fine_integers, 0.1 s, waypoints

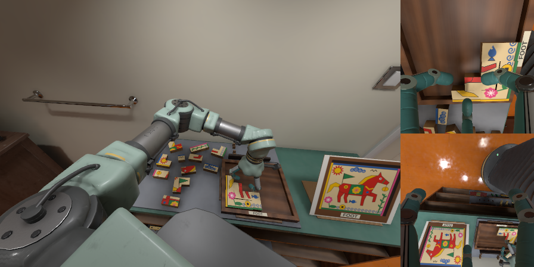R 266 -383 1098, 0 0 -100, 0 100 0, 142, tips 0 -82 147, 71 41 147, -71 41 147. L 476 48 847, 0 -1 -100, -60 -80 1, 49, tips 0 33 134, 29 -16 134, -28 -16 133. Base. Camera 96 41 1418, 63 39 -68, 52 -85 0
26628,-38334,109797,-45,-31389,-15,14210,0,-8185,14667,7069,4081,14674,-7073,4081,14673,47624,4754,84663,29733,-9949,-37,4917,0,3252,13357,2851,-1623,13369,-2811,-1619,13350,0,0,0

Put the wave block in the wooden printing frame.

26633,-38356,109770,-47,-31386,18,14210,0,-8180,14669,7068,4080,14675,-7068,4078,14675,53340,12822,84785,31258,-2773,-83,4845,0,3174,13281,2782,-1633,13314,-2790,-1639,13288,-7,13,2
